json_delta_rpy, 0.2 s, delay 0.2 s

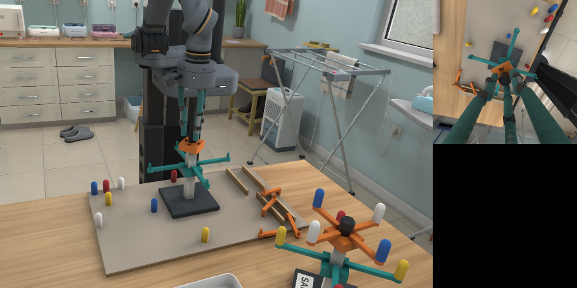R 466 -123 1063, -1 0 -100, -49 -87 0, 34. Base. Camera 1320 -473 1467, -81 40 -43, 41 91 9

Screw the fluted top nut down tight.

{"arm": {"grip": 0.18}}
